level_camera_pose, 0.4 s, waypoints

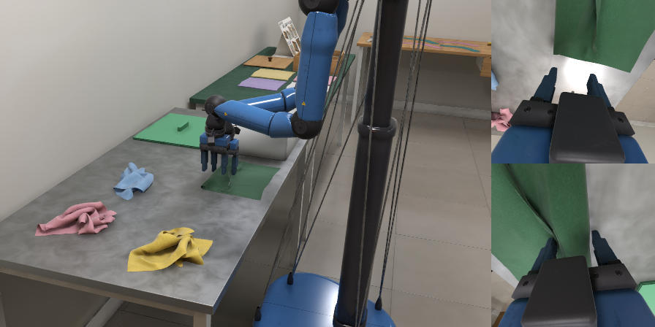R -50 795 1851, 0 100 0, -96 0 29, 70. L -80 720 1680, -1 100 0, 96 1 -28, 60. Base. Camera 1612, 2 38 92, 100 -4 0
R487699713500600500404500529070 L480680670499600500596501472060 B500500500

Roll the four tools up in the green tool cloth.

R488699713500600500404500528062 L480680670499600501596501472060 B500500501
